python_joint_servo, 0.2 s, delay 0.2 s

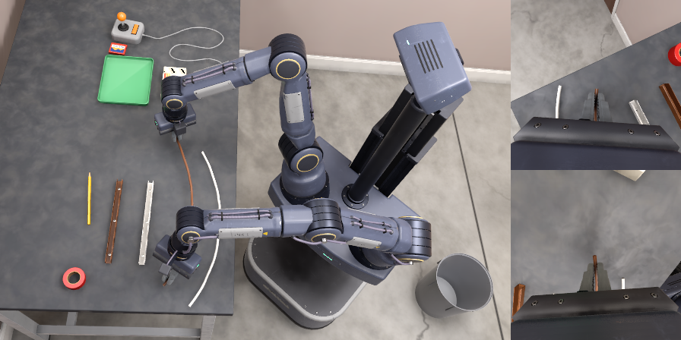R joints 30 1 -17 101 -15 63 -110, 274 -512 852, 0 0 -100, -93 38 0, 6. L joints -49 76 -15 30 -18 74 57, 589 -212 854, 40 4 -92, 18 -98 4, 5. Torso joints 347. Camera 793 77 2144, -41 -23 -88, -66 74 12
right.servo_j([0.524, 0.020, -0.303, 1.761, -0.256, 1.107, -1.925])
right.gripper.move(0.006)
left.servo_j([-0.864, 1.319, -0.267, 0.517, -0.315, 1.293, 1.002])
left.gripper.move(0.005)
torso.move(0.347)

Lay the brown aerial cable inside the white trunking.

right.servo_j([0.509, 0.055, -0.294, 1.622, -0.241, 1.220, -1.778])
right.gripper.move(0.000)
left.servo_j([-0.831, 1.356, -0.283, 0.360, -0.289, 1.288, 1.171])
left.gripper.move(0.000)
